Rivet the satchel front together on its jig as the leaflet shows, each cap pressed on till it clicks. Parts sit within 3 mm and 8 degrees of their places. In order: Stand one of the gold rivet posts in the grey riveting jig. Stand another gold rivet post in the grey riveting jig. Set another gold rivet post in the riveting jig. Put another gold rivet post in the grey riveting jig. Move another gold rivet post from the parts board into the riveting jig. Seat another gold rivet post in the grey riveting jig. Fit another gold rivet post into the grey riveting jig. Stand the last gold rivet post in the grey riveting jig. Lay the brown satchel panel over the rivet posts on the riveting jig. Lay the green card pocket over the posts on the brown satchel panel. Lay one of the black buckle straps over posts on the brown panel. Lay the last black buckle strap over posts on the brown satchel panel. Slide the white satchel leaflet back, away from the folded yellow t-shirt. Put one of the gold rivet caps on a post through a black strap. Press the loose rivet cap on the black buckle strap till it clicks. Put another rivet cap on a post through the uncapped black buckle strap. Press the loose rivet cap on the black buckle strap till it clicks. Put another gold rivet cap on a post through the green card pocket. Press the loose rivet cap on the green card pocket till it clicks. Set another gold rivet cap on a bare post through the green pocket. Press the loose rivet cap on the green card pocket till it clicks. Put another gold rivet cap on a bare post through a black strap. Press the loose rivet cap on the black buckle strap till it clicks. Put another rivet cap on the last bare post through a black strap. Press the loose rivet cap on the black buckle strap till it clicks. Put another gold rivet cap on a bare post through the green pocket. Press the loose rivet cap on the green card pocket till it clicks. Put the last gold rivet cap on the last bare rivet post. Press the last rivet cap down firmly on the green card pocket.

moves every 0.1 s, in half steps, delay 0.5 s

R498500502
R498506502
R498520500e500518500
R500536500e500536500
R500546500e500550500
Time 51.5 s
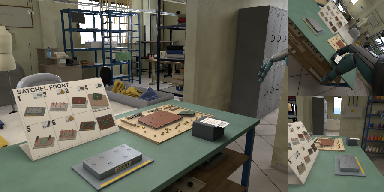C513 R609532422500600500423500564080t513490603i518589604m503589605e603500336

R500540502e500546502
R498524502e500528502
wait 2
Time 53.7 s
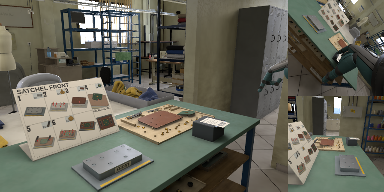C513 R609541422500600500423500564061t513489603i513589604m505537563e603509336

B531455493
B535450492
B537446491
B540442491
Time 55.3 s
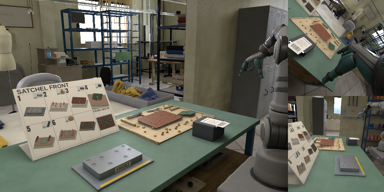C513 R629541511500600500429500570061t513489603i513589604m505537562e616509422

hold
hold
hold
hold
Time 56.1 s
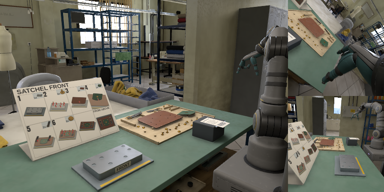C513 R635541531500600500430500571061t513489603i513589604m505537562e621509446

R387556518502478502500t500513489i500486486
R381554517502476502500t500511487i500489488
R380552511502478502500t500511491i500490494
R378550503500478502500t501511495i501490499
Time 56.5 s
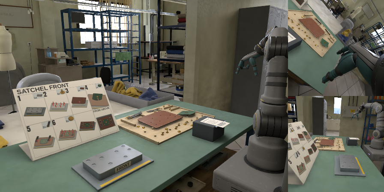C513 R632543531500600500428500570056t513492604i513586605m505537562e621509446

R377550495500480502500t501510498i501490500
R377548487500480504500t501509499i501495500
R378546481502480504500t500502500i500498499
R380544473502480502500t500504499i501493497m500500498
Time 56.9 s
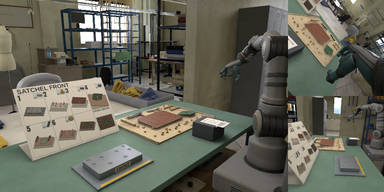C513 R612553534499600501419499559031t513508593i513568592m505537562e619509445

R383544464502482502500t500497500i500498500m501500500
R385544456500482502500t500502500i500500501m500500501
R388544450500482502500t501506499i501495499m500500499
R392546442500480502500t500501500i500501500m500500501
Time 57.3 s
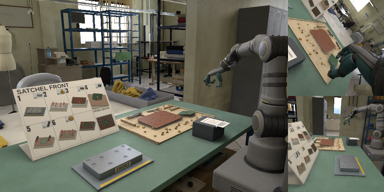C513 R590562533497600501412497548015t514520590i514558592m505537562e617509445

R397546435500480504500t500500501
R403546427500480504500m500500501
R408548422500480502500
R412550420502480502500
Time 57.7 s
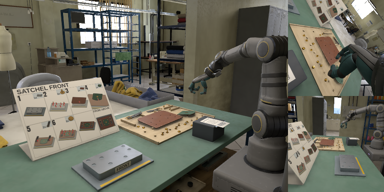C513 R569570526496600501407496538012t514521590i515556591m505537562e615509445

R414554422502480502500t500500499
R413562436500482504500
R415572454500484502500i500500501
R428578473500490502500
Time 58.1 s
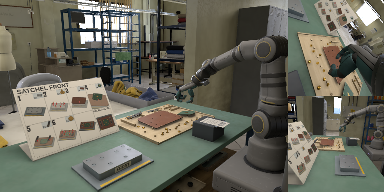C513 R550578514495600501404495526011t514522591i515556591m505537563e613509444

R447574484
R471550492
R488524497
hold
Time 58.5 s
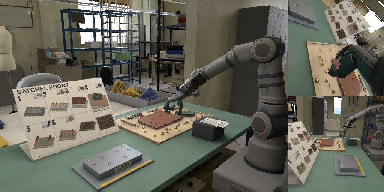C513 R533590500494600501401494513011t514523590i515556591m505537563e609510449

hold
hold
hold
hold
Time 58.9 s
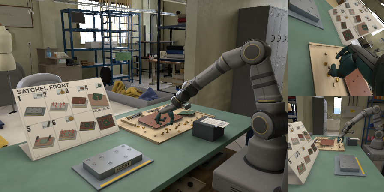C513 R525600498493600501401493511011t514523590i515556592m505537563e605512456

hold
hold
R500498504
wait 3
R498514500
R494530498
R492548499e493516539
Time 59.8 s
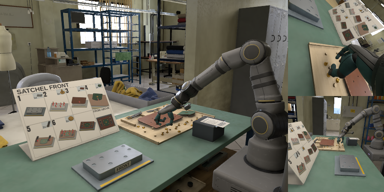C513 R525600498493600501401493511011t514523590i515556592m505537563e605512456

R490552499
R494544498
R496530498
R500516500
R500510502
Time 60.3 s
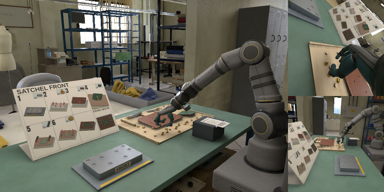C513 R525603498493600501401493511011t514523590i515556592m505537563e604513459

hold
hold
hold
R500502500
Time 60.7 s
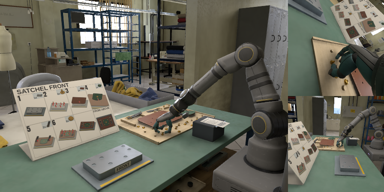C513 R524610498493600501401493511011t514523590i515556592m505537563e604515464

Rt500500501
R500504500
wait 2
R500498500t501502501i500497500
R500494500t500501500i500497499
Rt501508497i501491496m500500498
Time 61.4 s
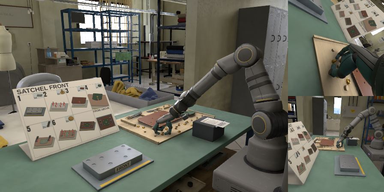C513 R524612498493600501401493511011t514523590i515556592m505537563e603516465

Rt502515493i503486492m500500497
Rt502517491i503485491
Rt500495503i499504504m500500502
Rt500495502i499502503m500500501
Rt500496501i499501501m500500498
Rt500497501i499504501m500500501
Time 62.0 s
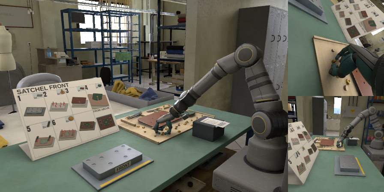C513 R524611497493600501401493511006t514526590i515552591m505537562e604516465

hold
Rm500500502
hold
hold
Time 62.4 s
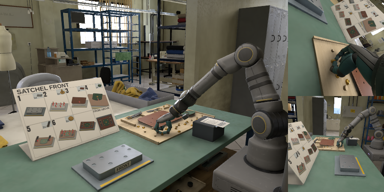C513 R524611497493600501401493511000t515529589i516548590m505536561e604516465

R500500498
R500500494
hold
hold
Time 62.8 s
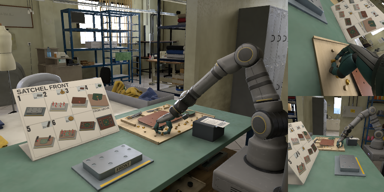C513 R524611497493600501401493511005t515527590i515552591m505536562e604516465

R500498500
hold
hold
Rt499503501i500498501
Rt500505501i501496501
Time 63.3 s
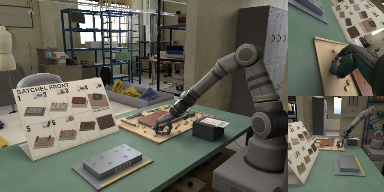C513 R523611497493600501401493511005t515527590i515552591m505536562e604516465

Ri501495500
Rt500504500i501494500
Rt500503500i500495500
Rt500499499i500499499
Rt500501498i500498498m500500499
Rm500500497
Rt500503499i500497499
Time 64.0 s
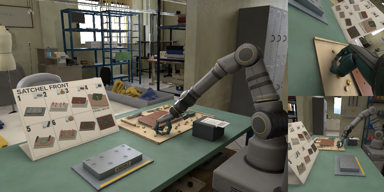C513 R523611497493600501401493511000t515531591i516548592m505536562e604515464

Rm500500497
hold
Rm500500498
hold
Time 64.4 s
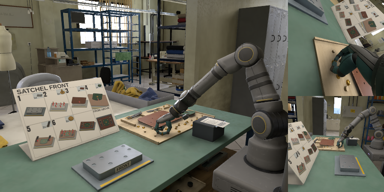C513 R523611497493600501401493511000t515531590i516546592m505536562e604515464

hold
R500484500
R498466498
R487434489
R472416474
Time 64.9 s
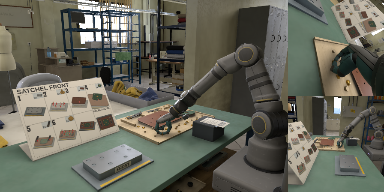C513 R523611497493600501401493511000t514531590i516545592m506537557e604515464

R448422452
R429446433
R414474420
R408488414
R405496411
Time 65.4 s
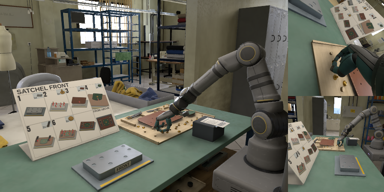C513 R523606496493600501401493511000t514531590i516545592m506537557e604514460

R405498411
R405500411
R405500411
R405500409
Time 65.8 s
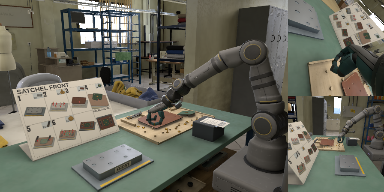C513 R512595485493600501401493511000t514531590i516545592m506537557e602512453

R405498409
R407498410
R407498410
R407500410
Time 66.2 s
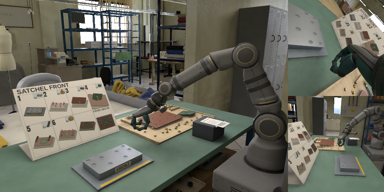C513 R495595469494600501401494511000t514531590i516545592m506537557e592515450

R407500410
R410504414
R416510422
R436516440
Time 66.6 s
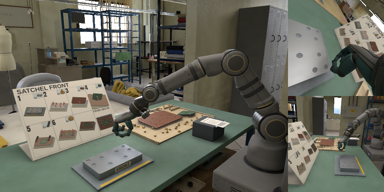C513 R477595453494600501401494511000t514531590i516545592m506537557e579520443

R459518461
R481512483
hold
hold
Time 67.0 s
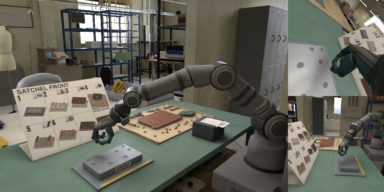C513 R461595437494600501401494511000t514531590i516545592m506537557e566532435

hold
hold
hold
hold
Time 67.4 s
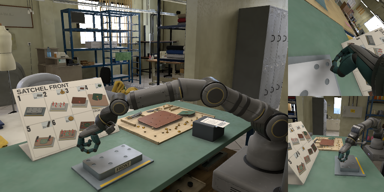C513 R451598428494600501401493511000t514531590i516545592m506537557e559544431

R500510502
R500520502
R500530504
R502528504t501502499
R502524504
R502516502
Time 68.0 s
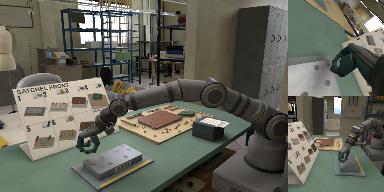C513 R451598428493600501401493511000t514531590i516545592m506537557e559544431

R500510502
R500506500
R500504500
R502502496
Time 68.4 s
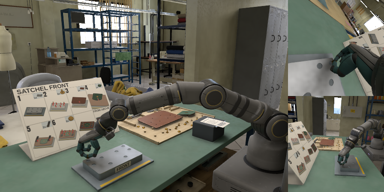C513 R451603428493600501401493511000t515531590i516545592m506537557e558545431

R502502494
R500500494
R500500496
hold
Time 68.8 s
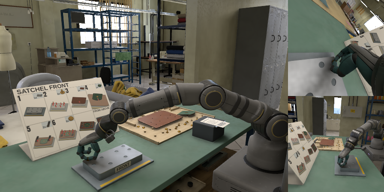C513 R451605428493600501401493511000t515531590i516545592m506537557e558545431

hold
hold
Rt500501500i500499499
hold
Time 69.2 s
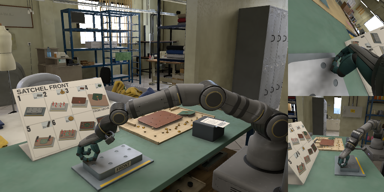C513 R451605427493600501401493511000t515531590i516545592m506537557e558546431

Rt500499500i500501500
Rt500498500i500502500
Rt500498500i500503500
Rt500497500i499503500
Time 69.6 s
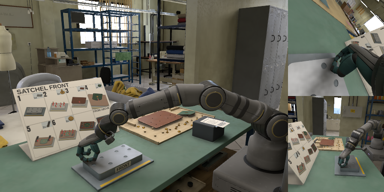C513 R451605427493600501401493511000t515531590i516545592m506537557e558546431

Rt500496500i499504500
hold
hold
hold
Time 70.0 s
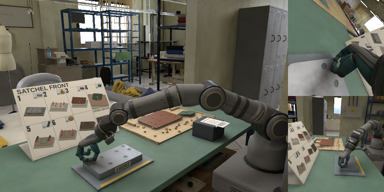C513 R451605427493600501401493511000t515530590i516547591m506537557e558546431

hold
R502490502
R502480504
R503466512i500501500m500500501
R506460522t500501500m500500503
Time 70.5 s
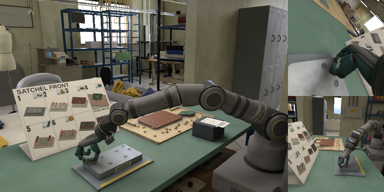C513 R451605427493600501401493511005t514526590i515551591m506537557e558546431

R506462526i500501500m500500504
R506470524
R503482516m500500502
hold
Rm500500501
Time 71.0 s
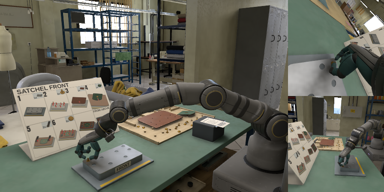C513 R451603427493600501401493511005t514526590i515551591m506537557e558545431

hold
hold
R521498519500506500500
R545498539500516500500
